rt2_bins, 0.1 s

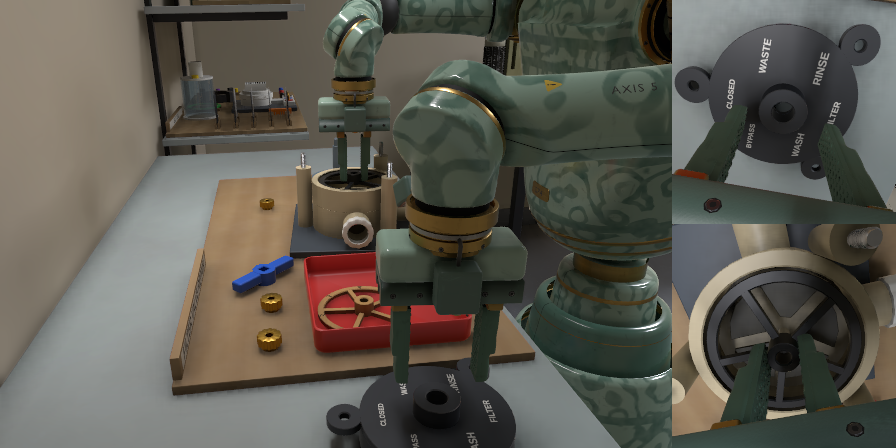R 490 5 117, 0 0 -100, -100 10 0, 23. L 488 480 81, 0 -1 -100, -99 11 0, 57. Base. Camera 621 858 372, -11 -92 -37, -99 12 -2

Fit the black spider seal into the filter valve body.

0 128 127 124 128 128 128 254 128 128 128 128 128 128 123 128 128 128
